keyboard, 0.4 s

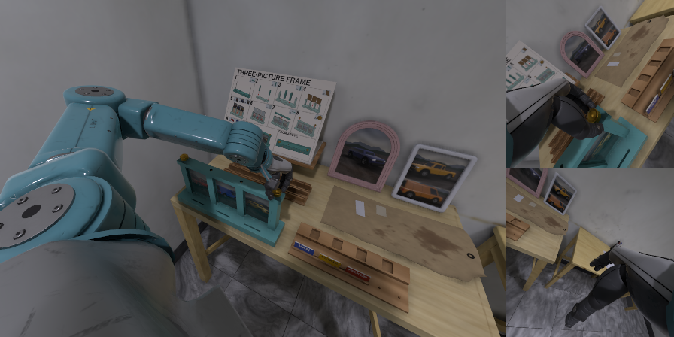R 468 320 -133, 0 100 0, 77 0 64, 96, tips 15 -12 123, 21 106 124, 4 106 125. L 67 413 401, 0 100 -1, -72 -1 -69, 32, tips 16 -23 124, 21 -70 125, 4 -70 125. Base. Head 51 39. Camera 604, 0 63 77, 100 0 0

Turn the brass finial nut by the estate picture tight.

L> q47 x1
